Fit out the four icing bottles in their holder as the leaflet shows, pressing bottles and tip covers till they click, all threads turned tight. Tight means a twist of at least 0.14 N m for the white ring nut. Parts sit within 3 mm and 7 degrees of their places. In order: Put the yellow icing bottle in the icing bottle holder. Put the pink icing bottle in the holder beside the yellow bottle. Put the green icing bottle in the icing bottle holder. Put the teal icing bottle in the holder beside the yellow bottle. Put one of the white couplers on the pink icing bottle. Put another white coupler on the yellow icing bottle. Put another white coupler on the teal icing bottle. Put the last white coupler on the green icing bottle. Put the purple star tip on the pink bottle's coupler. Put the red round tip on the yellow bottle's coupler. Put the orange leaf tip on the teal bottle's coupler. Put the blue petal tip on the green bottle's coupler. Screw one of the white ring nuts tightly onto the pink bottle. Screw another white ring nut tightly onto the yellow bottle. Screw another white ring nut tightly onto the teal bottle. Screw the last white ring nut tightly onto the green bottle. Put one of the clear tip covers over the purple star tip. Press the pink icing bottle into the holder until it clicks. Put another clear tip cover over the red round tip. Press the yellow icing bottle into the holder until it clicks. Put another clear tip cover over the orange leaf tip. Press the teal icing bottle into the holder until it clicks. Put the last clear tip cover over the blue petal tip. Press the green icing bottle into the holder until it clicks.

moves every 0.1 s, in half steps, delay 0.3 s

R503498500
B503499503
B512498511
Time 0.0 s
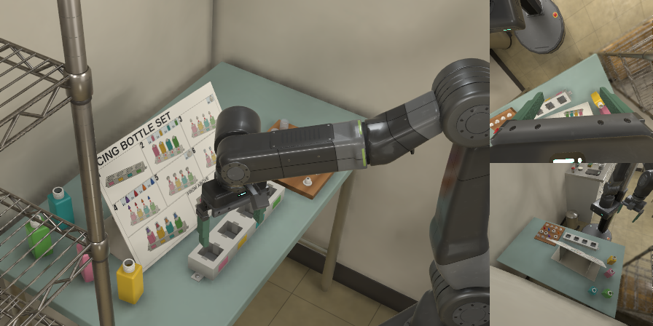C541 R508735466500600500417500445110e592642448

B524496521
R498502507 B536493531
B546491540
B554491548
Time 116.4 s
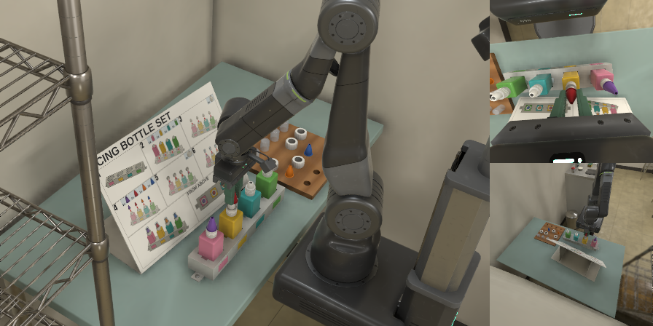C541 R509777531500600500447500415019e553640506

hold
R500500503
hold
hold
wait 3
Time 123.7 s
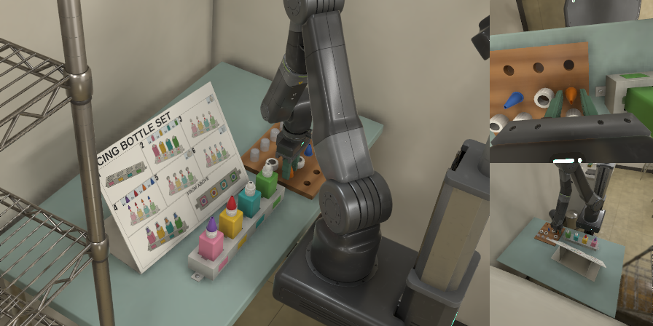C541 R549808591500600500447500415032e544661563

hold
R499500499
hold
hold
hold
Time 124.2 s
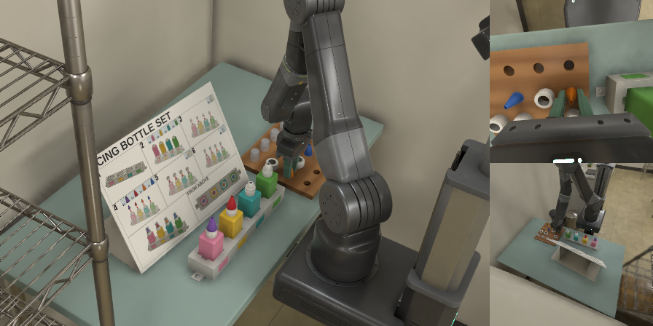C541 R549808591500600500447500415020e544661563

hold
R500484497
R499464496
R496438490
R490418482
R481408469500498500500
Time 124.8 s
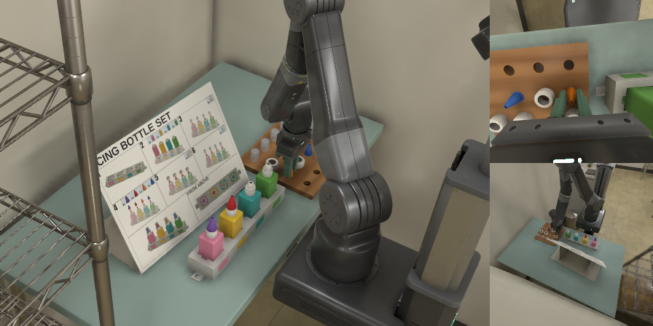C541 R549806591500600500447500415019e546659560

R470410454
R461420441
R456432432499498499500
R449446425
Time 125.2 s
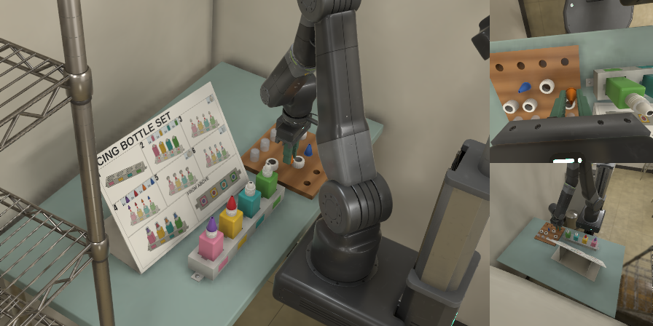C541 R546788587500600501448500414019e552647539

R445458418499498501500
R443472415
R441486413499498501500
R445504420
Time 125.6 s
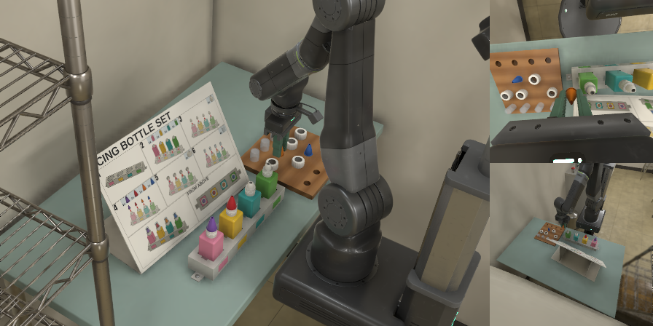C541 R536775572501600501449501414019e557641519

R454518434499498501500
R469524456
R480522475
R492514488
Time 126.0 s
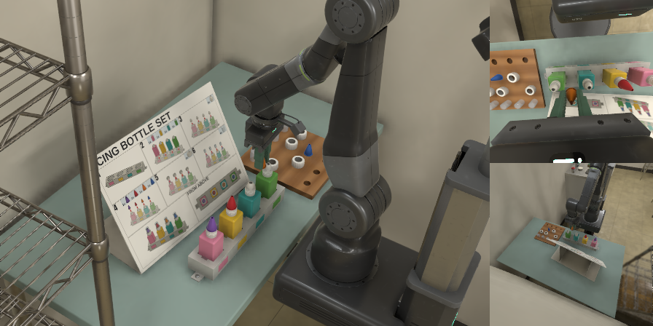C541 R524773554500600501450501413019e558640512

hold
hold
hold
hold
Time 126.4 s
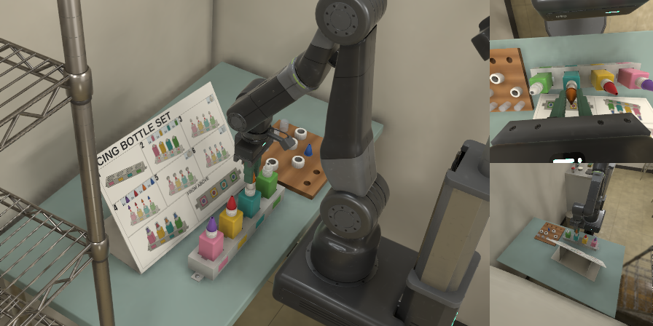C541 R520776550500600500451500413019e554640512

hold
R500500500
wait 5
R500506500
R503512500
R503512500
R501512499
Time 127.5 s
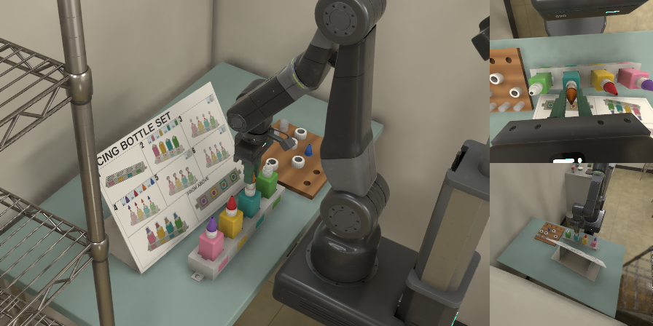C541 R520777550500600500451500413019e554640513

R500512500
R500512500
R500512500
R500512500
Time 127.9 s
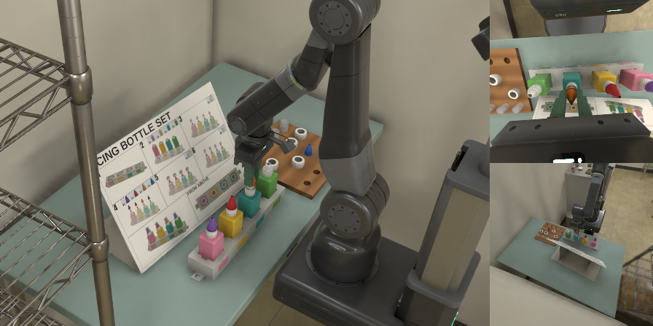C541 R521780550500600500451500413019e551641514

hold
hold
R500502500500500500513
hold
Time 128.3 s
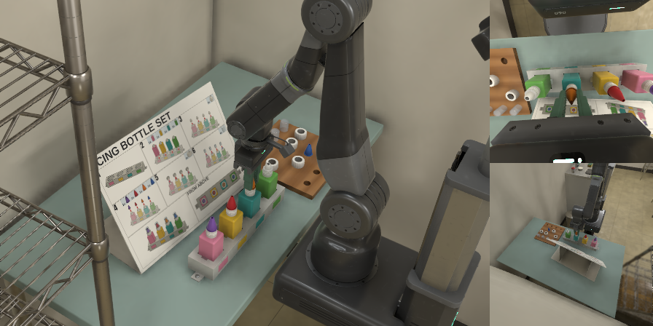C541 R521782550500600500451500413019e548642516

hold
hold
hold
hold
R501488499
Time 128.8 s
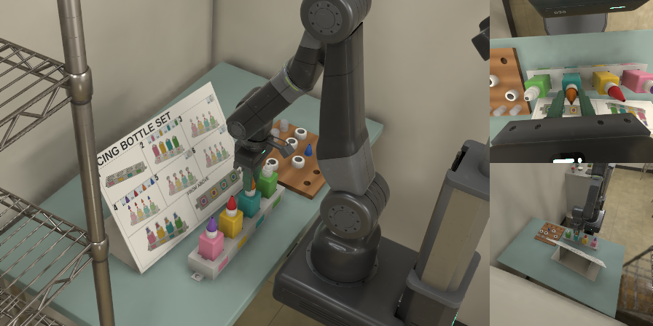C541 R521782550500600500451500413032e548642516

R501474499
R501460499
R501456501
R512460516
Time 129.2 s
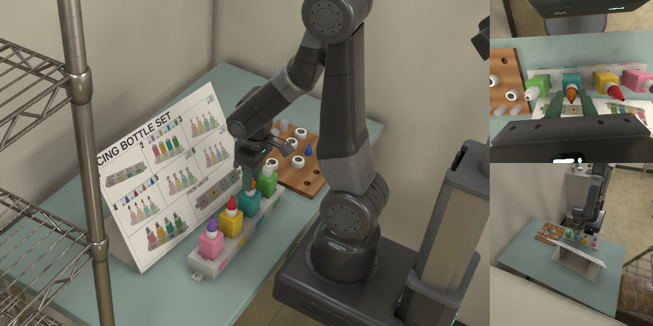C541 R521780550500600500451500413032e551641514

R525472537
R539490562
R551506578
R556518584
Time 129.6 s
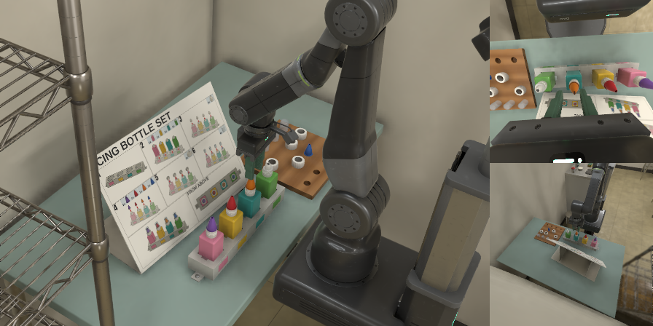C541 R523771553500600500451500413032e560639511

R556524584501502499500
R556528584
R555530582
R555534582501502499500
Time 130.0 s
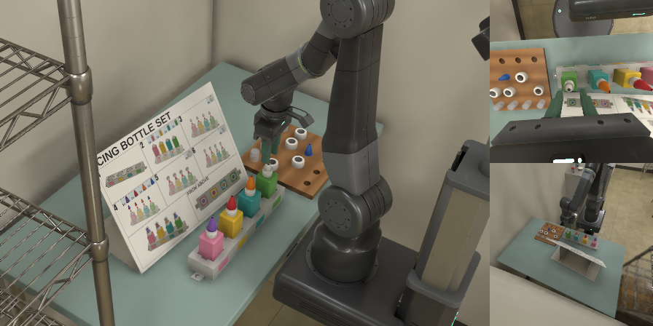C541 R534774571499600499450499413032e557641521

R555536582
R555538580
R554540578
R551542578501502499500
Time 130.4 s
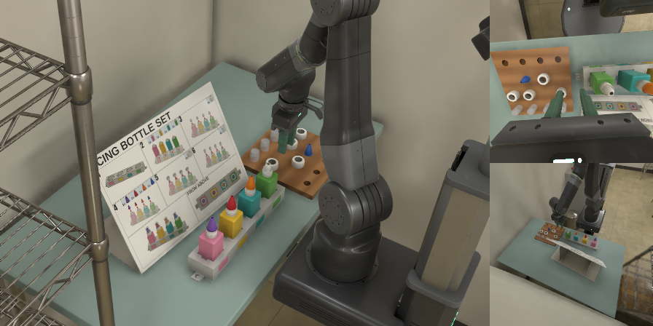C541 R546781589500600499449499414032e554646538

R549544577
R546544566
R538540555
R526530538501502499500
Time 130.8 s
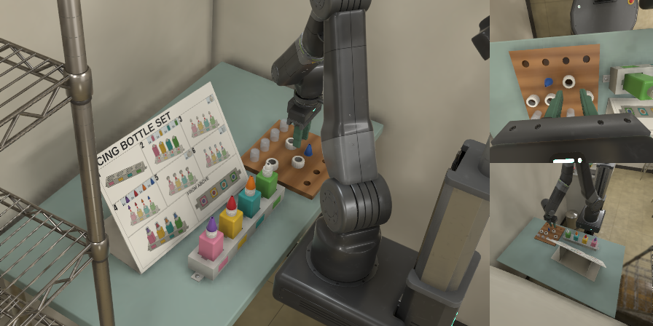C541 R557790606500600499448499414032e556654556

R517518522
R508508509
hold
hold
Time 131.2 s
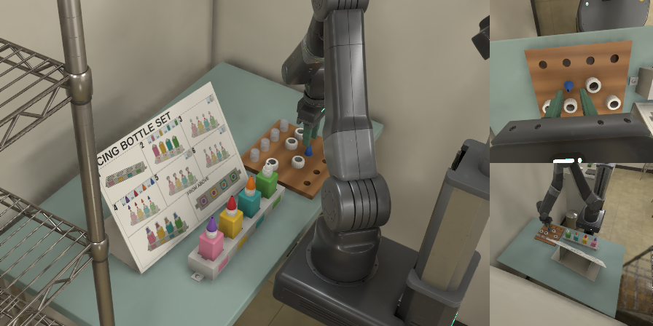C541 R563797615500600499447500415032e558660566

hold
hold
hold
R499498496
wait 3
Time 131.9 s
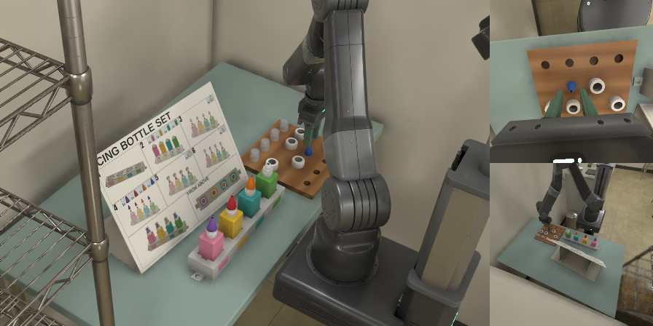C541 R564798615500600500447500415032e558660566

R499512499
R499528499
R500538497
R501538499
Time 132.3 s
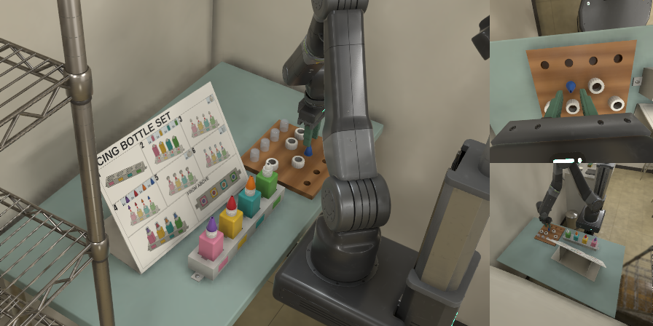C541 R563798615500600500447500415032e558661567

R500530497
R499520499
R500510497
hold
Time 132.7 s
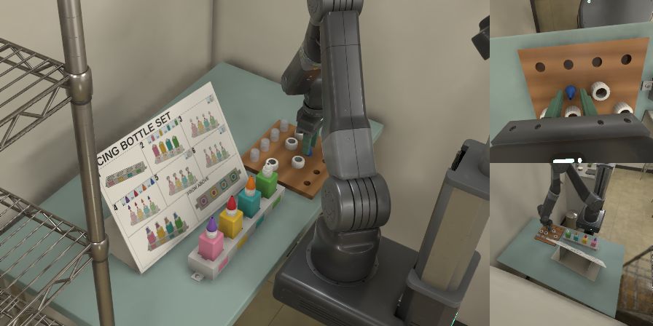C541 R563806615500600500447500415032e556666572

hold
R500498497501500501468
hold
R500498500500500500500
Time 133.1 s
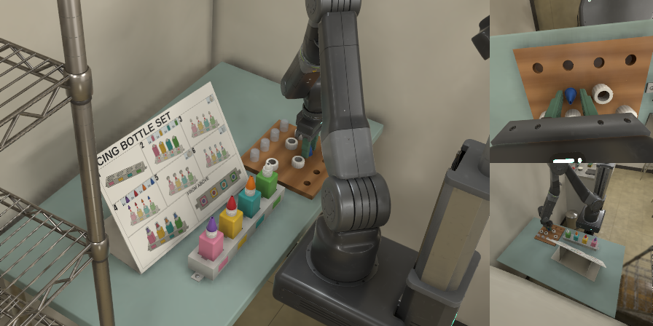C541 R563808615500600500447500415032e556667573

hold
hold
R500500497
hold
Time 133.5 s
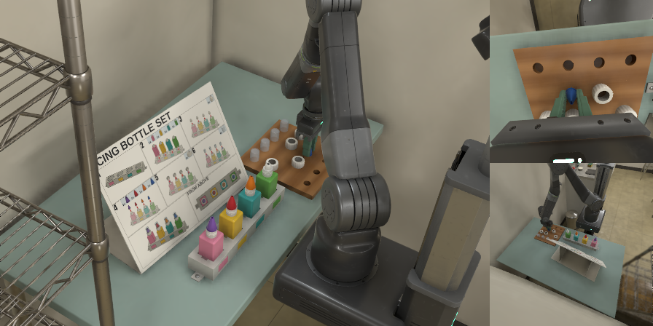C541 R563808615500600500448500415020e556667573

hold
R499484496
R496466493
R487444479
R475432460
R464430444500498500500
R456438432
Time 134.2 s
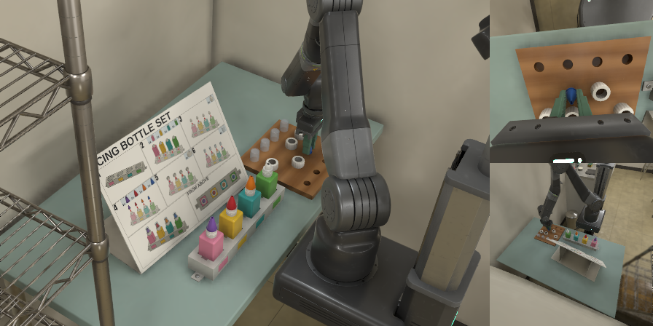C541 R563803614500600500447500415019e557662568

R450446426
R451450423499498501500
R449454422
R447460419500498500500
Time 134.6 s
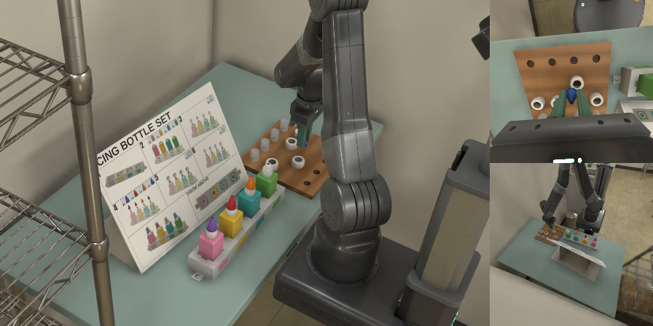C541 R555789602500600500448501415019e555651550

R445466418500498500500
R445470418499498501500
R450478426499498501500
R457488437
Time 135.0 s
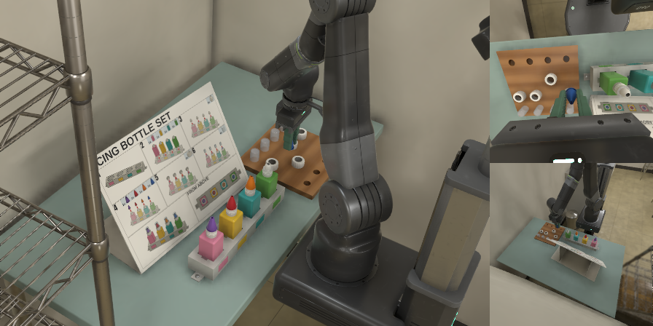C541 R543780585501600501449501414019e554644532

R469496453499498501500
R479502470
R490502485
hold
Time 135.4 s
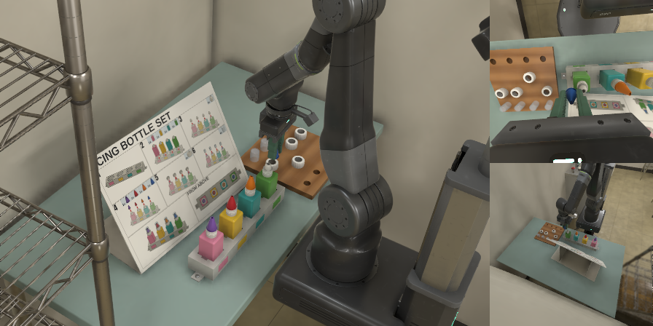C541 R533776570500600501450501413019e555641521

hold
hold
R500500500
hold
